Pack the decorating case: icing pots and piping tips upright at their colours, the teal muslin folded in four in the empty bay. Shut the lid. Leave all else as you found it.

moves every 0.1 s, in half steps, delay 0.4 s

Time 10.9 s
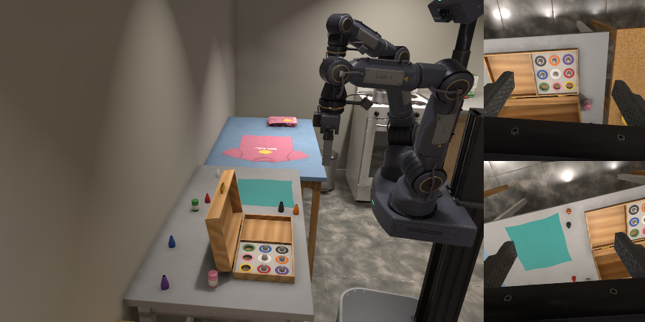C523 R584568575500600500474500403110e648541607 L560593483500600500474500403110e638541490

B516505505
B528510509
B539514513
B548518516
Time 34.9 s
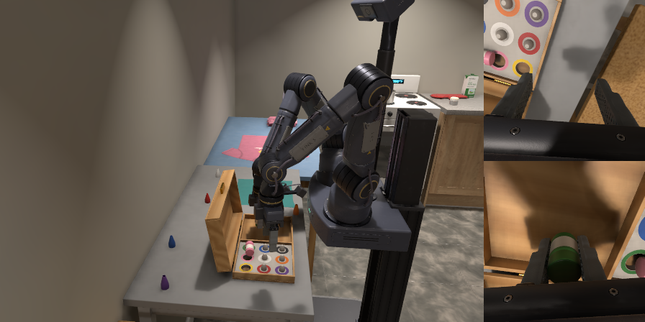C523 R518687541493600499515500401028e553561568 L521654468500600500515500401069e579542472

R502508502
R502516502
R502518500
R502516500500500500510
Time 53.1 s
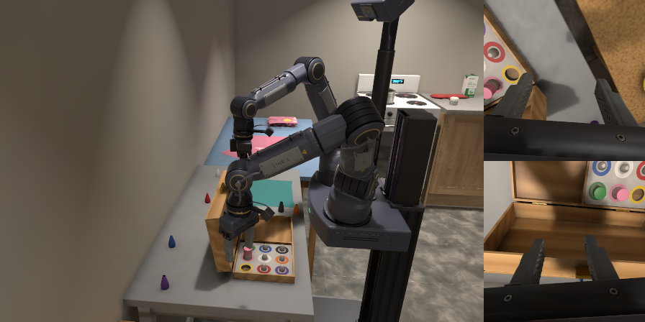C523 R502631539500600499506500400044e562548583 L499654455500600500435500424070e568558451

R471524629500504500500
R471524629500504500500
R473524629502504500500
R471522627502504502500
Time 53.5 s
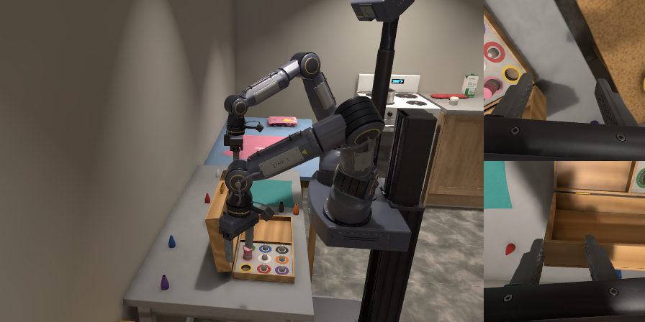C523 R496636566500600500503500400044e561546597 L499654455500600500435500424070e568558451

R471524629500504502500
R473524627500504500500
R471524629500506500500
R469524631
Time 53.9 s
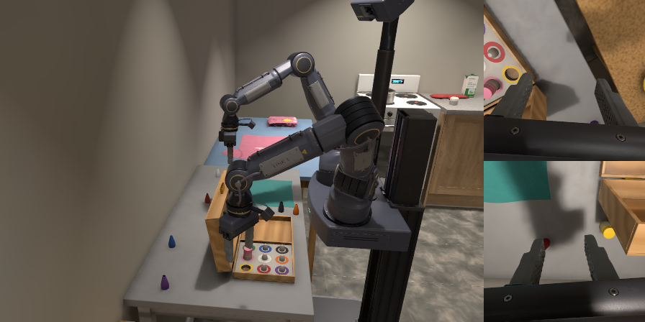C523 R490641593501600500500500400044e558547608 L499654455500600500435500424070e568558451

R471524631502504500500
R473524627502504500500
R471528625500504502500
R471538625500504502500
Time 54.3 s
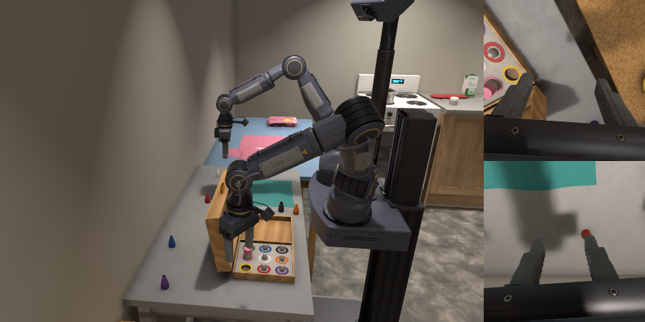C523 R484646620500600500497500400044e553551618 L499654455500600500435500424070e568558451

R475556617500506500500
R479574601500506500500
R484596578
R489604550502504502500
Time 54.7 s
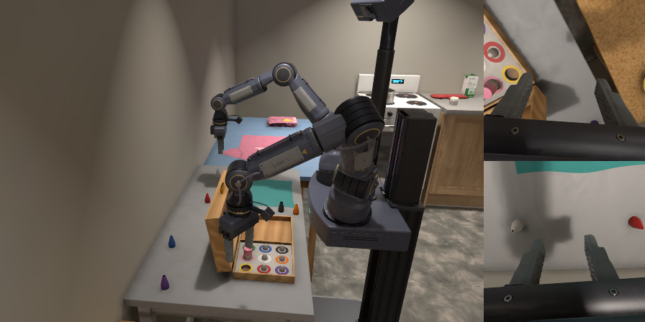C523 R477652646501600500494500400044e546560628 L499654455500600500435500424070e569558451

R495590524
R498568510500504502500
R500534500500502502500
R502512500
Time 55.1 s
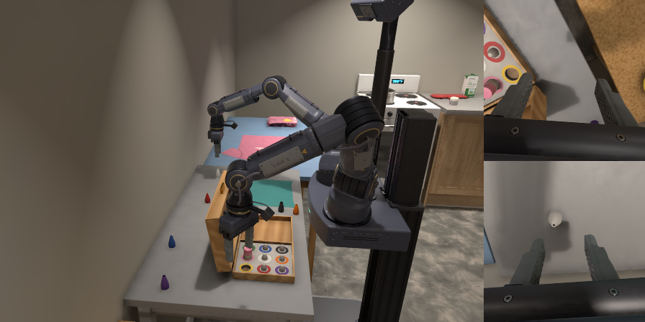C523 R473668668501600500491500400044e537576639 L499654455500600499435500424070e569558451

hold
hold
hold
hold
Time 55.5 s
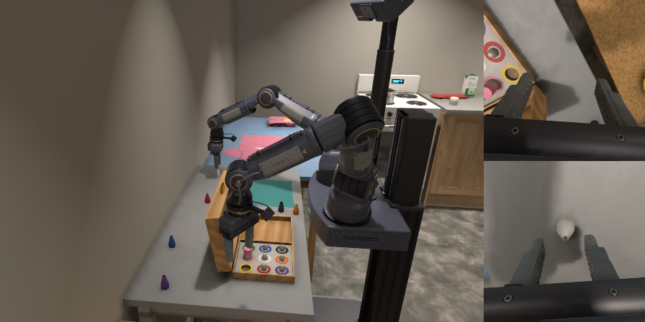C523 R472683672500600500488500401044e533586642 L499654455500600499435500424070e569558451

R502498498
hold
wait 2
R504520500
R504542500
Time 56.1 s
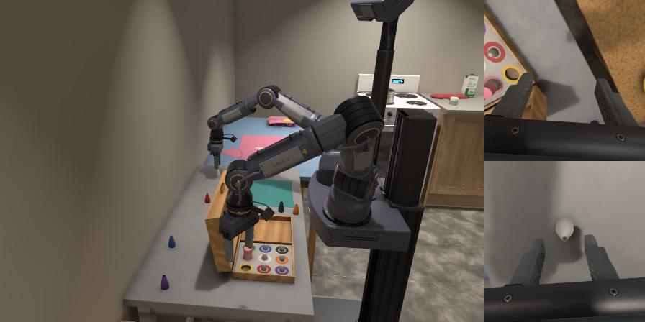C523 R472683671500600500488500401044e533586642 L499654455500600499435500424070e569558451

R504552500 L502500500
R502546500
R502538500
R502530500 L502498500
R502514502
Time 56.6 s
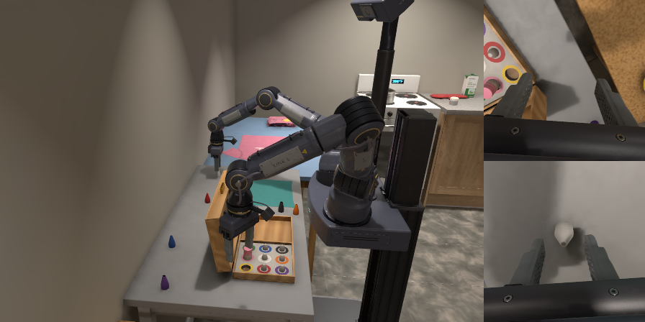C523 R472687671500600500488500401044e533588642 L499654455500600499435500424070e569558451

hold
hold
R502498500500500500476
hold
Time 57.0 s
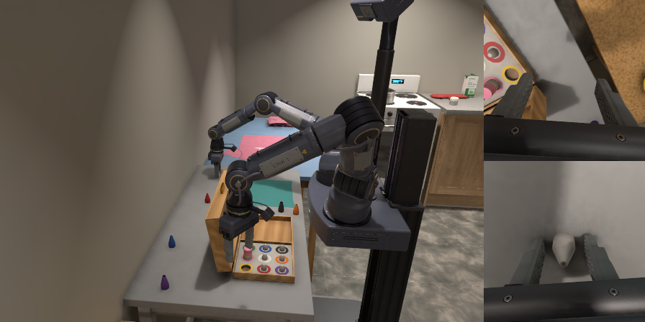C523 R472696671500600500488500401044e531593643 L499654455500600499435500424070e568558451

hold
hold
hold
hold
hold
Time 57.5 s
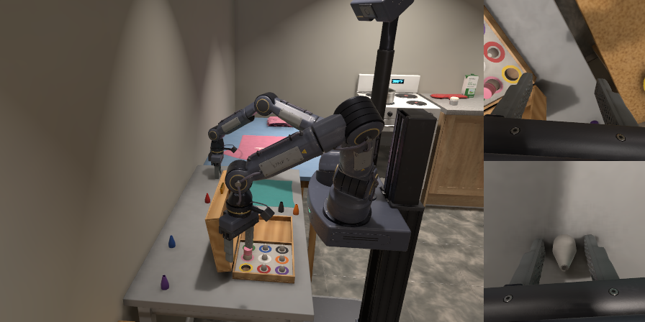C523 R472696671500600500488500401044e531594643 L499654455500600499435500424070e568558451

R502498500500500500495
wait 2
R500472500
R500442500500498500500e508466488
R502406500500494500500
R504384500500492500500
R504372498500492500500
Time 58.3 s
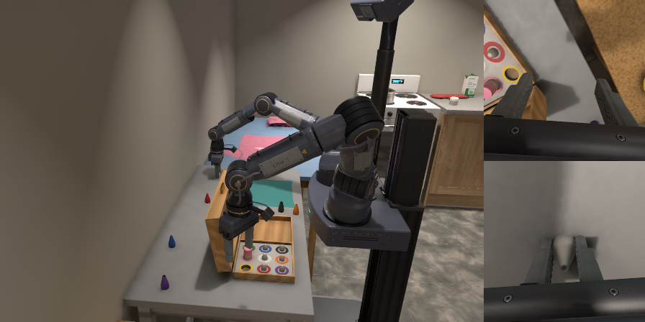C523 R472696671501600500488500401023e531594643 L499654455500600499435500424070e568558451

R506370492500492500500
R511374470500492500500
R523386443500490500500
R534420413500490498500
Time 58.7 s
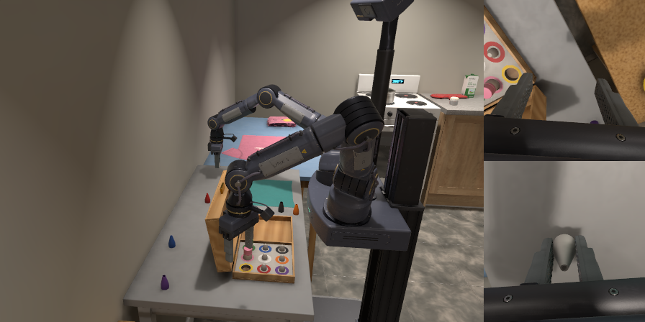C523 R472679671500600500492500400023e534583641 L499654455500600499435500424070e568558451

R541450391500490498500
R547480379500490500500
R547498377498492500500
R549508373498492500500
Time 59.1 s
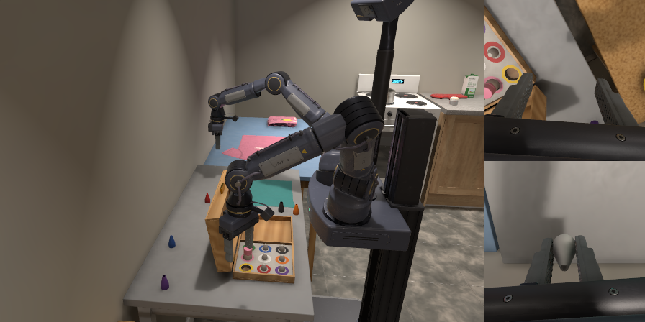C523 R474653665500600500498500400023e542567636 L499654455500600499435500424070e568558451

R547510373500492498500
R547510373500492500500
R545510377498492500500
R547510371498492500500
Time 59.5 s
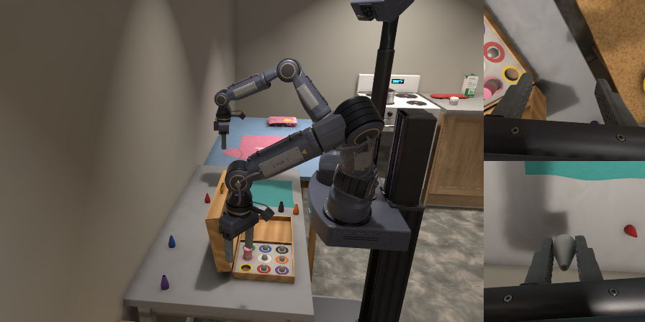C523 R483647641500600501505501400023e552554627 L499654455500600499435500424070e568558451

R543508375500492500500
R541508371500492500500
R539508375498492498500e502496440
R539508371498492498500e500500436
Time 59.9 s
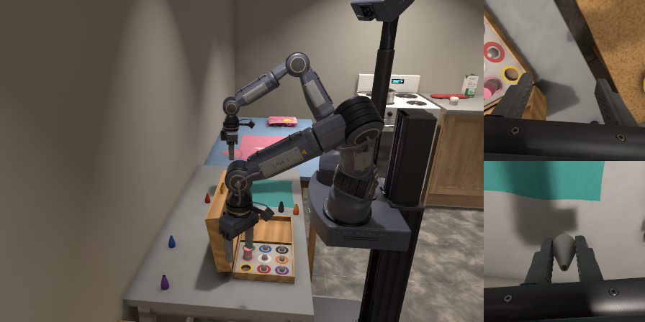C523 R492649613500600501511501401023e558548618 L499654455500600499435500424070e568558451

R535508373500492500500
R535508369500492500500
R535506371498492500500
R535506371498492500500
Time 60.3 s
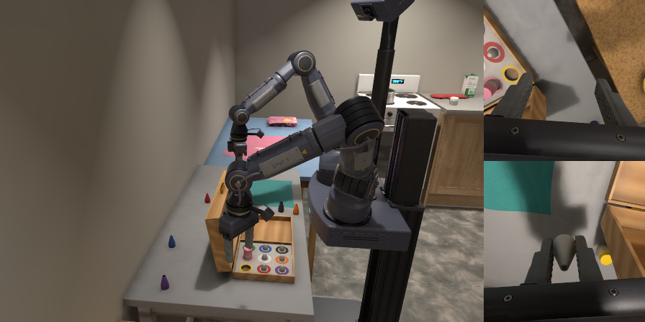C523 R500651586500600501517501401023e560546606 L499654455500600499435500424070e568558451

R533506373498492500500
R535508369498492500500
R535508371498492502500
R535512375500492502500
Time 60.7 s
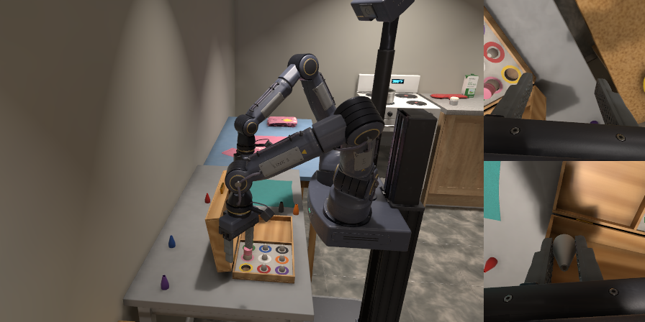C523 R507653558501600501523501403023e559547592 L499654455500600499435500424070e568558451

R535520375500492500500
R531544381498490500500
R527568395498490500500
R522594421498490500500
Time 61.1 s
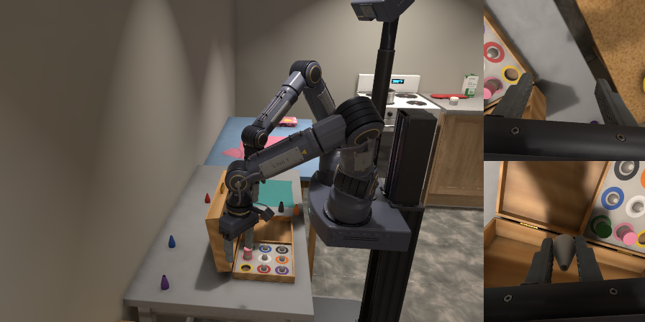C523 R513655531500600500528500404023e559552576 L499654455500600499435500424070e568558451

R515606450498490500500
R507596478498492500500
R504572494
R500534502498498502500
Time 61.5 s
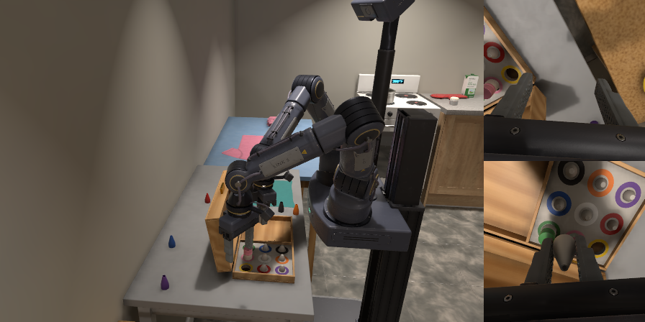C523 R519664506500600501534501406023e558563559 L499654455500600499435500424070e568558451

R502512502
hold
hold
hold
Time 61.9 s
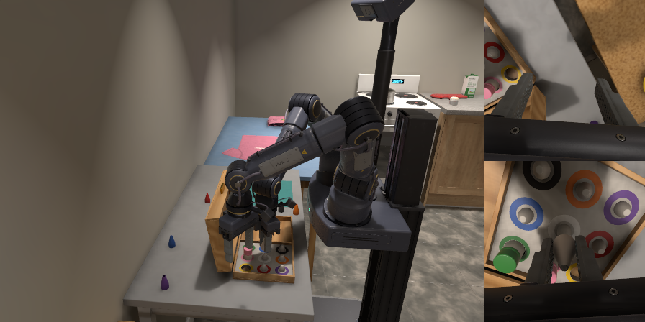C523 R521683499501600500539500408023e555575550 L499654455500600499435500424070e568558451

hold
R500498504
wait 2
R502498504
hold
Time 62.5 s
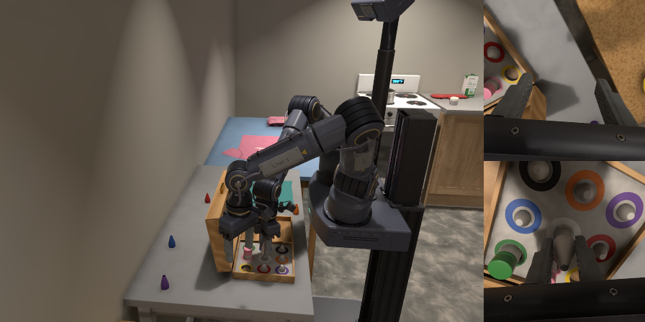C523 R521685498500600500540500408023e555576549 L499654455500600500435500424070e568558451

hold
R504508502
R504518500
R504522502
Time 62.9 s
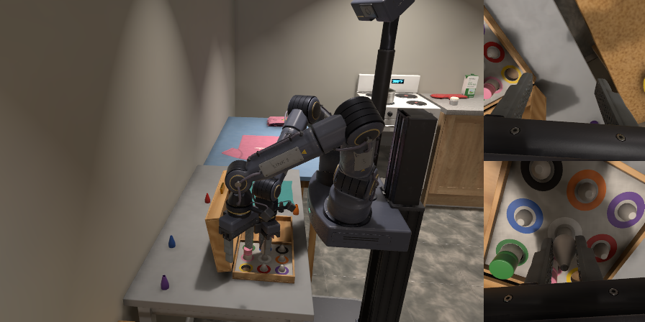C523 R521685499500600500540500408023e555576549 L499654455500600500435500424070e568558451

R502520502
R502520502
R502518502
R500510502
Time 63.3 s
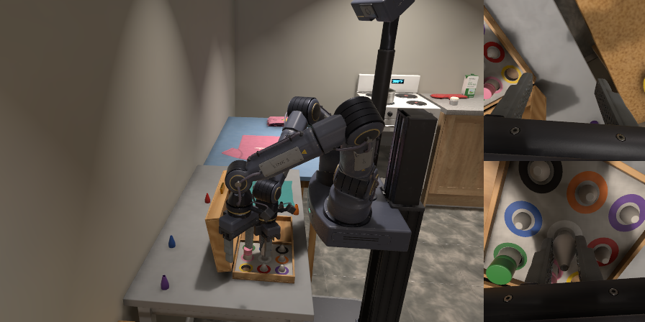C523 R521687499500600500540500408023e554577549 L499654455500600500435500424070e568558451

hold
hold
hold
R502498500500500500510
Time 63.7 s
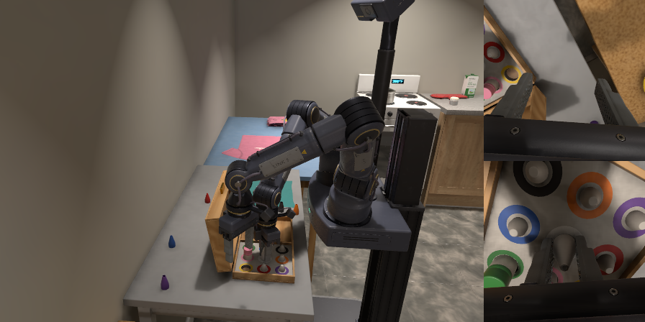C523 R521691499500600500540500408023e554580548 L499654455500600500435500424070e568558451

hold
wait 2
L498482504500500500474
L492452506
L466432515500492500500e490498506
